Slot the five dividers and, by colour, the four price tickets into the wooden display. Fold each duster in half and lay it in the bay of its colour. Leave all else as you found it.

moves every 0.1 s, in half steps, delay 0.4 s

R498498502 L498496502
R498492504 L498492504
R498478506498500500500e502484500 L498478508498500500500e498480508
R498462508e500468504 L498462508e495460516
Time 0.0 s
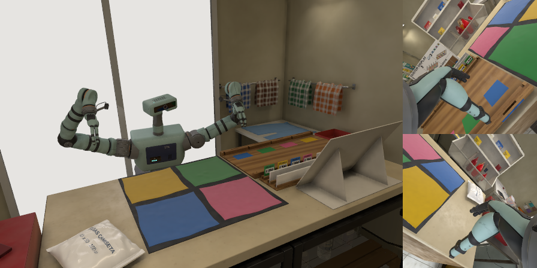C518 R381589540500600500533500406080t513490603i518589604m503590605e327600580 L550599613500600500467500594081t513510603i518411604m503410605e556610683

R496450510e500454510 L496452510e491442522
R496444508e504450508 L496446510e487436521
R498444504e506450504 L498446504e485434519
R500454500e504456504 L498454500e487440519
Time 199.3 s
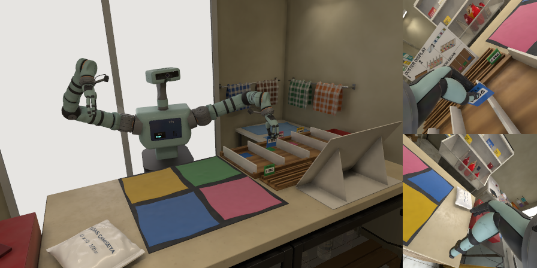C518 R385557535500600500524500403080t513490603i518589604m503590605e336566586 L587610576500600500456500590000t513468604i518456606m504454605e571576670

L529496519 B504484500
L529496517 B504484500
L527498517 B505484500
L529498517 B505484500
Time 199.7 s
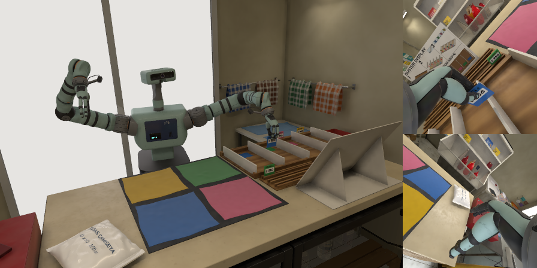C518 R378557532500600500524500403080t513490603i518589604m503590605e330566583 L587609576500600500457500590000t513468604i518456606m504454605e565575669

L529496517 B504483500
L529496519 B504483500
L527494519 B505484500
L527496519 B505484500
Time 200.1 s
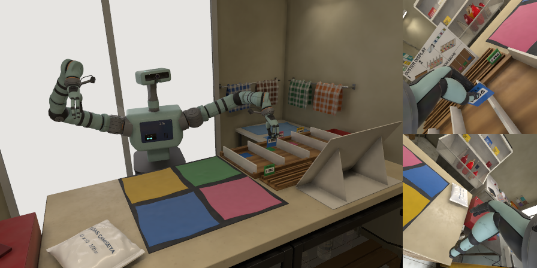C518 R372557528500600500524500403080t513490603i518589604m503590605e323566580 L587609576500600500457500590000t513468604i518456606m504454605e558575667

L529498517 B504484500
L529498517 B504484500
L527496517 B504484500
L527496517 B504484500
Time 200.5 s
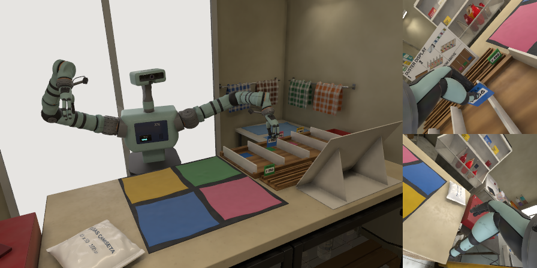C518 R365557525500600500524500403080t513490603i518589604m503590605e316566576 L587609576500600500457500590000t513468604i518456606m504454605e551575664

L525496517 B504485500
L525496517 B504486500
L525498515 B504486500
L525498515 B504486500
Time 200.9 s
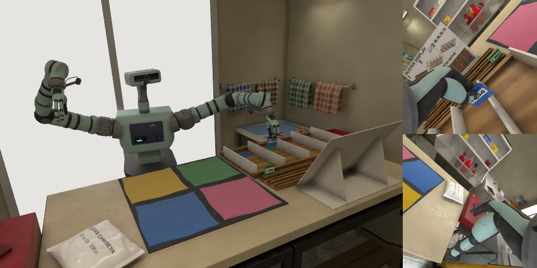C518 R359557521500600500524500403080t513490603i518589604m503590605e310566572 L588609576500600500457500590000t513468604i518456606m504454605e544575661

L523496515 B504486500
L521496515 B504487500
L519496515 B503488500
L521496515 B503488500
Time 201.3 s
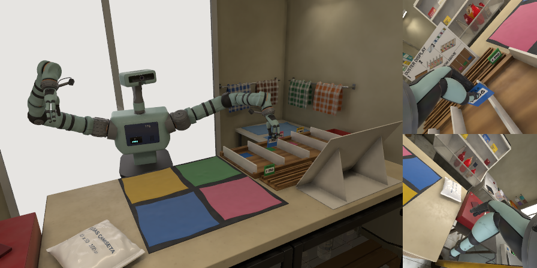C518 R353557518500600500524500403080t513490603i518589604m503590605e304566569 L588610576500600500457500590000t513468604i518456606m504454605e539575657

L519496515 B503489500
L518496511 B503490500
L518498511 B503490500
L516498511 B502490500
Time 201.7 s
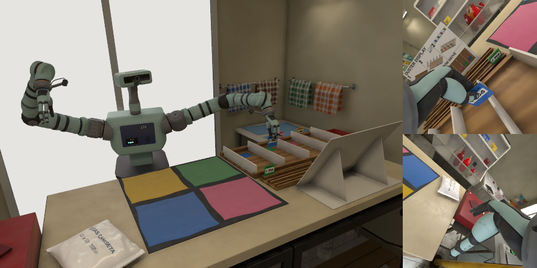C518 R348557515500600500524500403080t513490603i518589604m503590605e299566566 L588609576500600500457500590000t513468604i518456606m504454605e534576653

L512496511 B502491500
L512494511 B502493499
L512496509 B502494499
L512498507 B502494500
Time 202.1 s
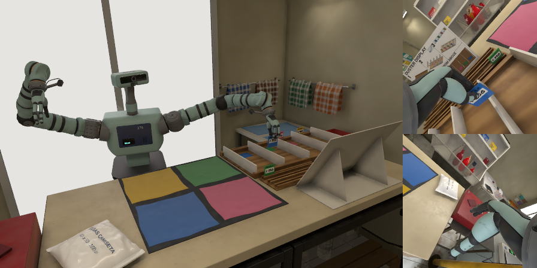C518 R344557512500600500524500403080t513490603i518589604m503590605e295566564 L588610576500600500457500590000t513468604i518456606m504454605e530577649

L510498506 B501494501
L506496506 B501495500
L502494508 B501497500
L502496506 B501498500
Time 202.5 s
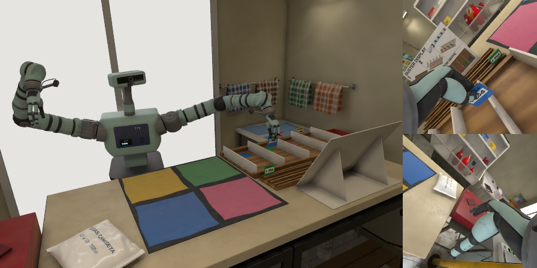C518 R340557511500600500524500403080t513490603i518589604m503590605e291566562 L588609576500600500457500590000t513468604i518456606m504454605e527577646

B501498500
L502498502
hold
hold
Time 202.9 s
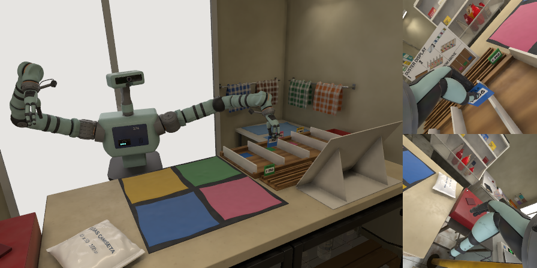C518 R339557510500600500524500403080t513490603i518589604m503590605e289566561 L588609576500600500457500590000t513468604i518456606m504454605e526578644

hold
hold
hold
Le504512496
hold
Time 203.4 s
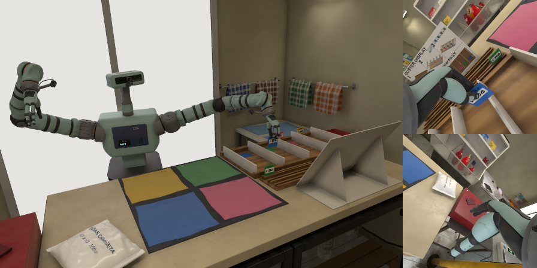C518 R339557510500600500524500403080t513490603i518589604m503590605e289566561 L588610576500600501457500590000t513468604i518456606m504454605e525578644

Le504516498
hold
Le506522496
Le506530496
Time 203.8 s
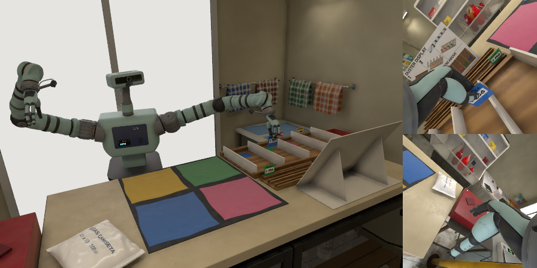C518 R339557510500600500524500403080t513490603i518589604m503590605e289566561 L588609576500600500457500590000t513468604i518456606m504454605e526579644

L498498504e506530496
Le506528492
L493496514498498500500e499508516
L483496521e492480538
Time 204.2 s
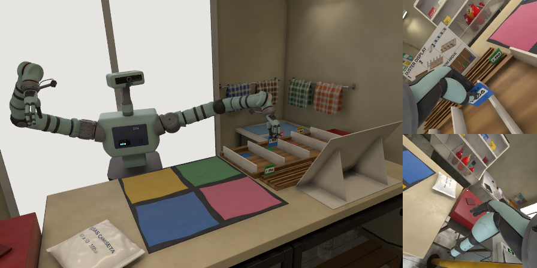C518 R339557510500600500524500403080t513490603i518589604m503590605e289566561 L588609575500600500457500590000t513468604i518456606m504454605e526582643

L473496519498500498500e492488542
L471498519e498516534
L473498525498498500500e500538538
L471496529496498500500
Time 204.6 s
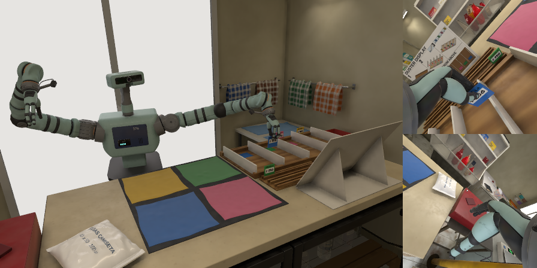C518 R339557510500600500524500403080t513490603i518589604m503590605e289566560 L588610577500600500456500590000t513468604i518456606m504455605e527586645

L468496533496498500500
L464496536496498500500
L460496538496498500500
L456498540496498498500
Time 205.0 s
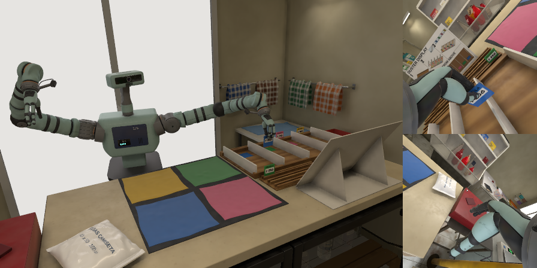C518 R338557510500600500524500403080t513490603i518589604m503590605e289566561 L583610580501600499455502590000t513468604i518456606m504455605e526589653

L454500544
L452500546498500500500t500495499i500505498m499501500
L452500546498500500500
L452502546498500502500
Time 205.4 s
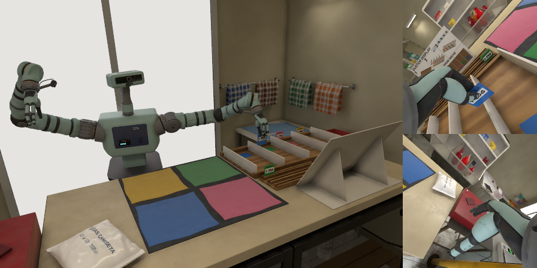C518 R339557510500600500524500403080t513490603i518589604m503590605e289566561 L576610588503600495454506588000t513468604i518456606m504455605e525600663

L450502544500500502500e476518547
L450502544e474510549
L452506546e472518545
L452510548e470526541
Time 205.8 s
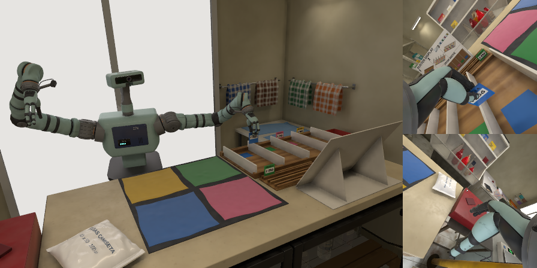C518 R339557510500600500524500403080t513490603i518589604m503590605e289566560 L566610598505600493453509588001t513469605i518456605m503454605e522609673

L456512544
L460516538
L467518528
L477518519
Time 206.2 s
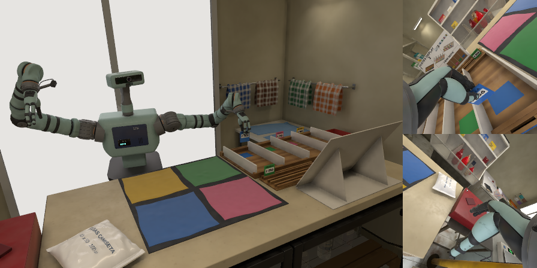C518 R339557510500600500524500403080t513490603i518589604m503590605e289566560 L556612608505600492452509587001t513469605i518457605m503454605e515614683

L483520511
L488522505t502494498i499504499
L492524502
L496526502
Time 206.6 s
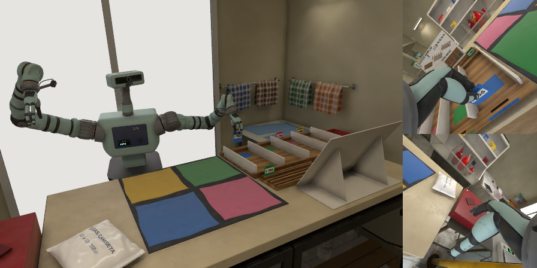C518 R339557510500600500524500403080t513490603i518589604m503590605e289566560 L547616616505600492452509587001t513469605i518457605m503454605e509619691

L496518502
hold
hold
hold
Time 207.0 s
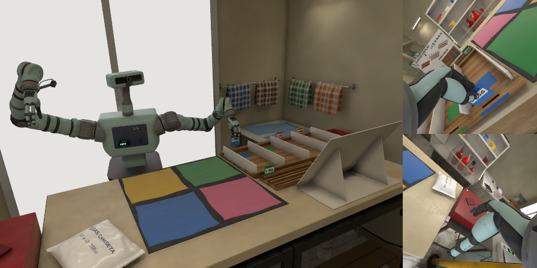C518 R339557510500600500524500403080t513490603i518589604m503590605e289566560 L545621617505600493452509587001t513468605i518456606m503454605e506623693

L498498502498500500500
L498500502
L498500502496498498500
hold
L498500502e496516498
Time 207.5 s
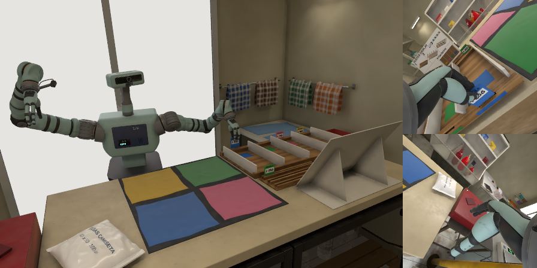C518 R339557510500600500524500403080t513490603i518589604m503590605e289566560 L545624617504600493452509588001t513468604i518456606m503454605e504625693

L498500502498500498500
hold
hold
hold
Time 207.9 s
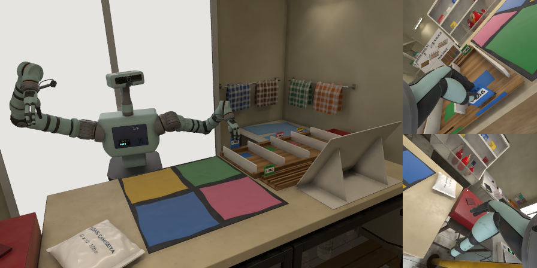C518 R339557510500600500524500403080t513490603i518589604m503590605e289566560 L545624617505599491452511587001t513468604i518456606m503454605e504627693

L496498502
Lt500494499m501502499
L498500504
hold
L498500502
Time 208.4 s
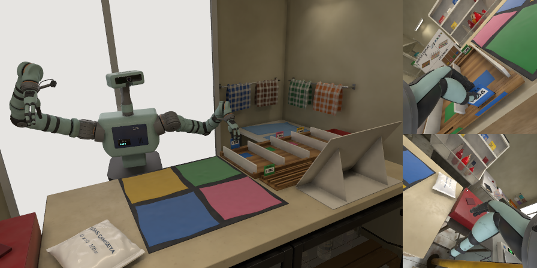C518 R339557510500600500524500403080t513490603i518589604m503590605e289566560 L545625617506599490452512587001t513468604i518456606m503454605e503629692

L498500502
L500500502
hold
L498498502
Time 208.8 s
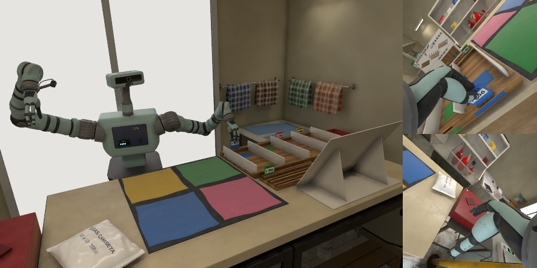C518 R339557510500600500524500403080t513490603i518589604m503590605e289566560 L544625618506599490452512587001t513468605i518456606m504454605e503630692

hold
hold
L500498502
L500502502
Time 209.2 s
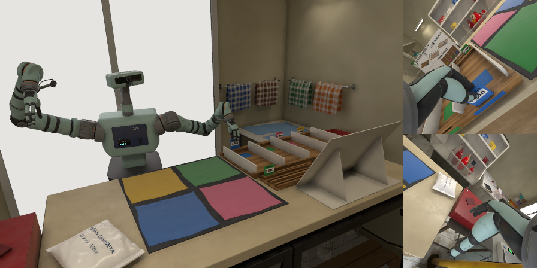C518 R339557510500600500524500403080t513490603i518589604m503590605e289566560 L544626618506599490452512587001t513468605i518456606m504454605e503630692

L498504502
L498504502
L498506502
L498508502
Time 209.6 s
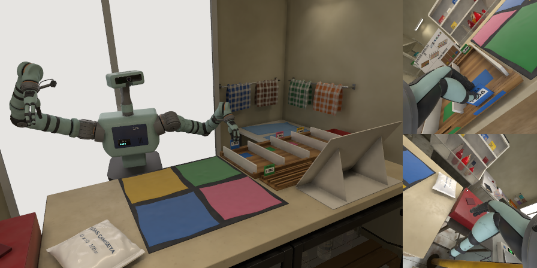C518 R339557510500600500524500403080t513490603i518589604m503590605e289566560 L544627618506599490452512587001t513468605i518456606m504454605e502630692

L498506502
L498504502
L498504502
L498504502
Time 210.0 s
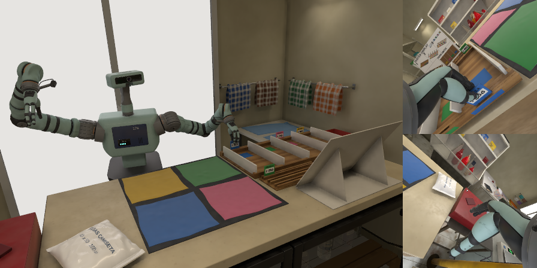C518 R339557510500600500524500403080t513490603i518589604m503590605e289566560 L544629618506599490452512587001t513468605i518456606m504454605e502632692

Lt502495498i499505498
hold
hold
hold
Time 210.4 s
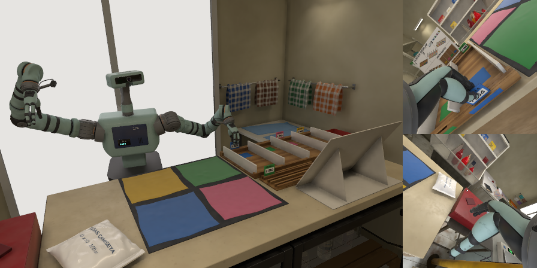C518 R339557510500600500524500403080t513490603i518589604m503590605e289566560 L544630618506599490452512587000t513468605i518456606m504454605e501633692

L498498502t501496499i500504498m500501499
Lt500499500i500501500m500501500
L498496502t500501500i500499500m500499500
Lt500501500i500499500m500499500
Lt500502500i500498500m500498500
Lt500503500i500497500m500497500
Lt500505500i500493500m500494500
Lt500509500i500489500m500491500
Lt500507500
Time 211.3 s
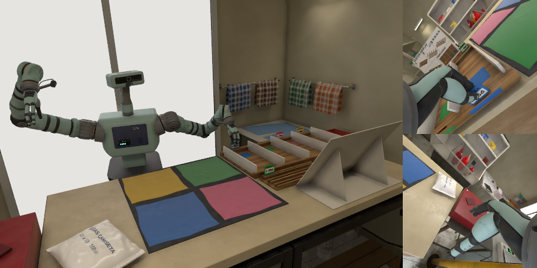C518 R339557510500600500524500403080t513490603i518589604m503590605e289566560 L544630618506599490452512587003t512469605i517454606m504453605e501633692

hold
hold
hold
Li500500499
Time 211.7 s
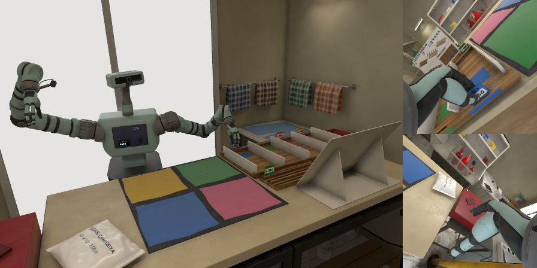C518 R339557510500600500524500403080t513490603i518589604m503590605e289566560 L544630618506599490452512587014t512474605i517448606m504447605e501633692

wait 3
L498484502
L498470502
L500458502
L500450500e520464499
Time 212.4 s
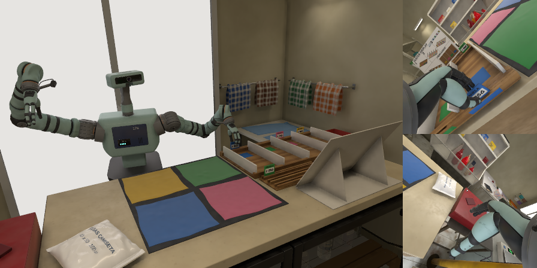C518 R339557510500600500524500403080t513490603i518589604m503590605e289566560 L544630618506599490452512587023t512479605i518443605m504443605e501633692

L502444496502500502500e526452495
L504440490506502504500e532438492
L507442484508504504500
L509450480510506504500
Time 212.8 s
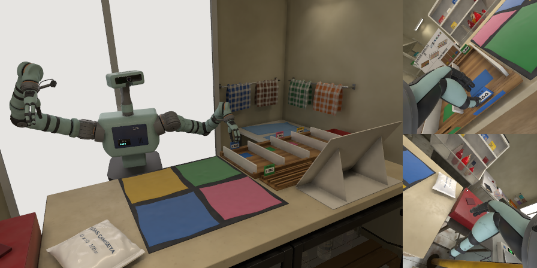C518 R339557510500600500524500403080t513490603i518589604m503590605e289566560 L544625617506599490452512587024t512479605i518442605m504443605e503628693

L509458480510506504500
L507468484508504504500
L502482494504502502500
hold
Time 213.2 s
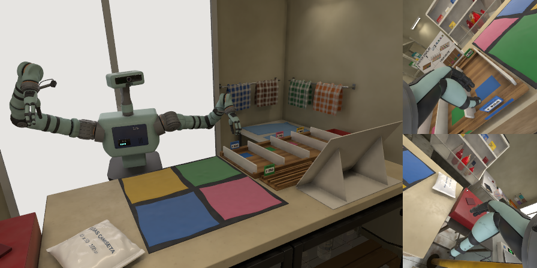C518 R339557510500600500524500403080t513490603i518589604m503590605e289566560 L545613615503600494453507588024t512479605i518442605m504443605e510616691

L498496502
L498496502
hold
L500498500
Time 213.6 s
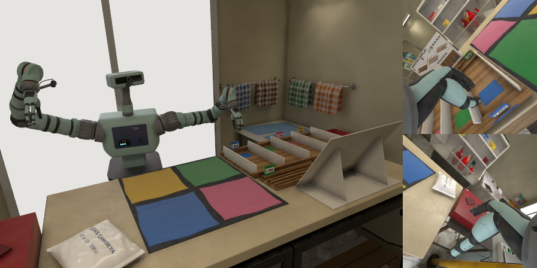C518 R339557510500600500524500403080t513490603i518589604m503590605e289566560 L547607612499600500456500590024t512479605i518442605m504443605e514606687

L506502494498500502500
L513506487496500506500e511518484
L519510479492500510500e515522471
L525516469491500512500e518524465
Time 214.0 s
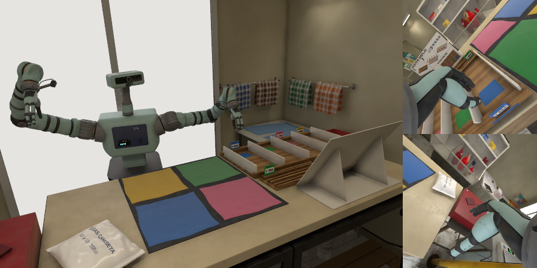C518 R339557510500600500524500403080t513490603i518589604m503590605e289566560 L547607612500600500456500590024t512479605i518442605m504443605e514606687

L530520459491500514500e522526453
L534522448489500516500e525530441
L535524438489502516500e525524435
L533524429491502516500e523522429
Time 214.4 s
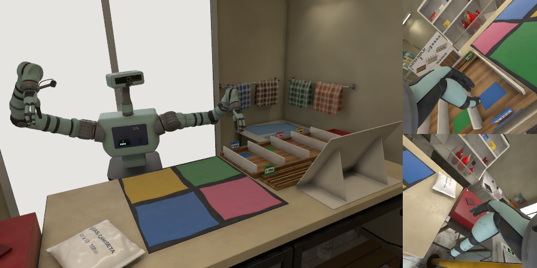C518 R338557510500600500524500403080t513490603i518589604m503590605e289566560 L550608608495600496456501590024t512479605i518442605m504443605e516608683

L534522421491500514500e524516421
L532516415493500512500e522506415
L530510413496500510500e518498413
L526504413498500506500e514490411
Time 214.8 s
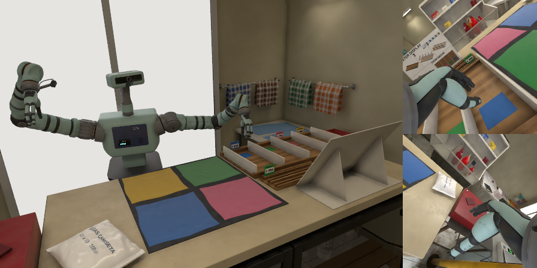C518 R339557510500600500524500403080t513490603i518589604m503590605e289566560 L557614597483598490457502590024t512479605i518442605m504443605e522614671

L522498417500500500500e510486412
L516492419502500494500
L510486420504500490500
L505478426505500486500
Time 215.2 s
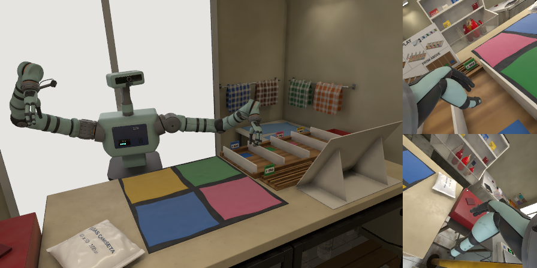C518 R339557510500600500524500403080t513490603i518589604m503590605e289566560 L565618578472595486457500590024t512479605i518442605m504443605e527614653

L503472432505500482500e495466434
L503464440507500480500e491460440
L502458452507500480500e491458444
L502456460505500480500e490460453
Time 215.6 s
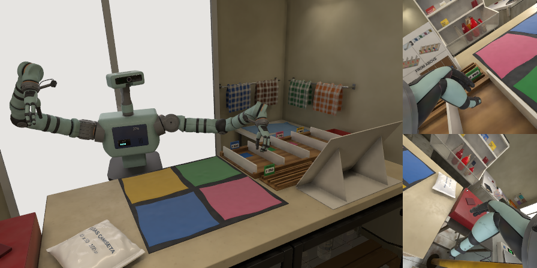C518 R339557510500600500524500403080t513490603i518589604m503590605e289566561 L570618560473596490458498591024t512479605i518442605m504443605e529609634

L501456470505498482500e490462463
L501458478505498484500e489466469
L503464486503498486500e491474480
L502472492500498490500
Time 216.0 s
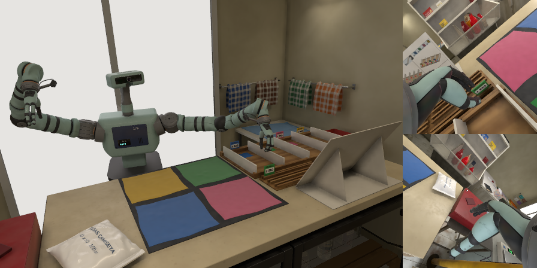C518 R339557510500600500524500403080t513490603i518589604m503590605e289566561 L572612547485599496458498591024t512479605i518442605m504443605e527600620

L500482496500500494500
L498490500
L498494502500500498500
hold
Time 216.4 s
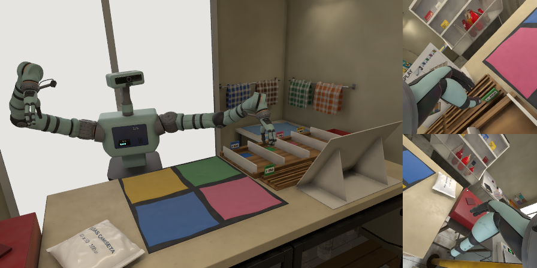C518 R339557510500600500524500403080t513490603i518589604m503590605e289566561 L573604541497600500457499590024t512479605i518442605m504443605e525593613

hold
L500510496
L501526488
L503538484
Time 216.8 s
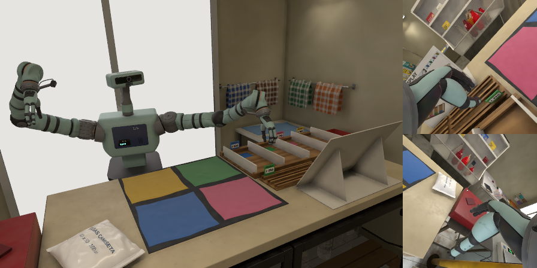C518 R339557510500600500524500403080t513490603i518589604m503590605e289566561 L574601540500600500457500590024t512479605i518442605m504443605e524591612

L503548484
L501554488500498500500
L500554492
L500544498498500500500
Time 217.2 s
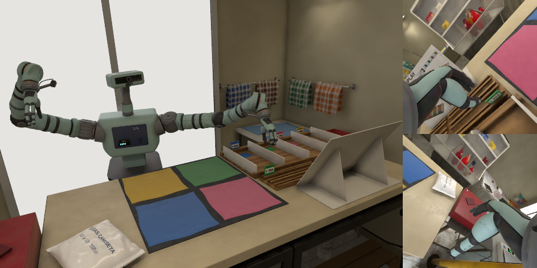C518 R338557510500600500524500403080t513490603i518589604m503590605e289566561 L574605539500600500457500590024t512479605i518442605m504443605e524593611

L498532500
L498516502
hold
hold
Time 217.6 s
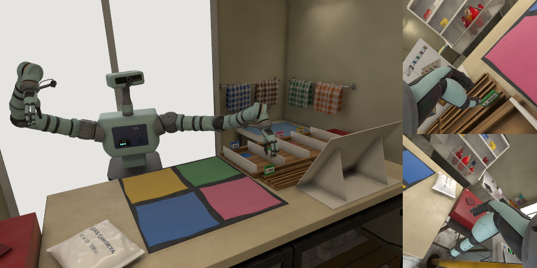C518 R339557510500600500524500403080t513490603i518589604m503590605e289566561 L575617536500600500456500590024t512479605i518442605m504443605e525599611

hold
hold
L498502502
L498510502
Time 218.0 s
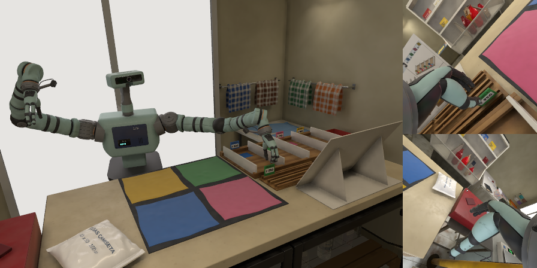C518 R339557510500600500524500403080t513490603i518589604m503590605e289566561 L575622535500600500456500590024t512479605i518442605m504443605e525601612

L498516502
L498520502
L498522502
L498522502
L498518502
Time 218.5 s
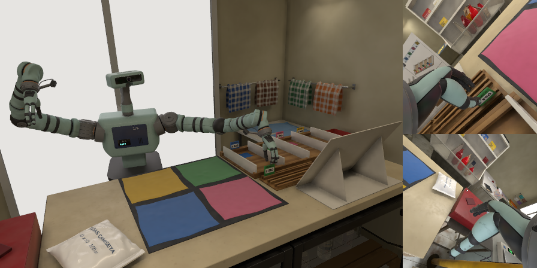C518 R339557510500600500524500403080t513490603i518589604m503590605e289566561 L575624535500600500456500590024t512479605i518442605m504443605e525602613

L498512502502502500500
L498504502
L498498502500500500500
hold
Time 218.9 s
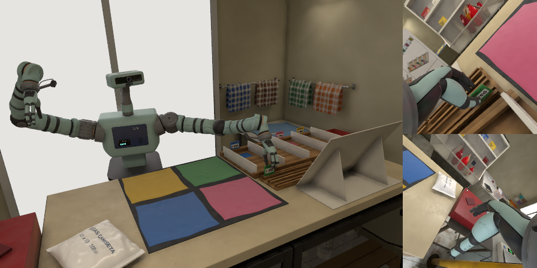C518 R339557510500600500524500403080t513490603i518589604m503590605e289566561 L575629535500600500456500590024t512479605i518442605m504443605e525605614

hold
Lt500494500i500504500m500505500
hold
Lt500494500i500504500m500505500
Lt500494500i500504501m500506500
Lt500495500i500504500m500505500
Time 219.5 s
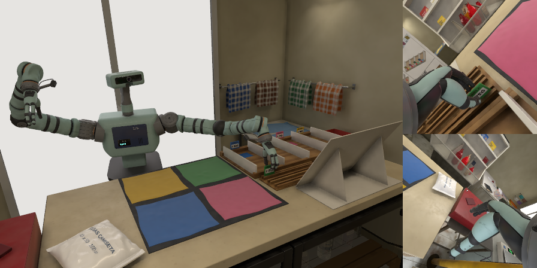C518 R339557510500600500524500403080t513490603i518589604m503590605e289566561 L575631535500600500456499590024t512479605i518442605m504443605e525606614

Lt500495500i500505500m500506500
Lt500494500i500507500m500506500
Lt500494500m500506500
Lt500499499i500507499m500501499
